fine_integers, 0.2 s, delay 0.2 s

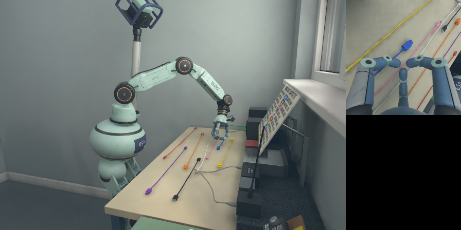R 503 142 44, -6 -57 -82, -91 -31 27, 15, tips 0 -15 133, 13 8 133, -13 8 133. Base. Camera 692 -1206 487, -32 92 -21, 95 32 -3
50319,14242,4448,21523,-14268,3763,1450,0,-1501,13277,1342,770,13251,-1326,760,13277,0,0,0

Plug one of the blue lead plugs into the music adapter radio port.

50506,13351,3876,21500,-14187,3717,1495,0,-1499,13277,1281,749,13183,-1301,712,13222,20,-6,5
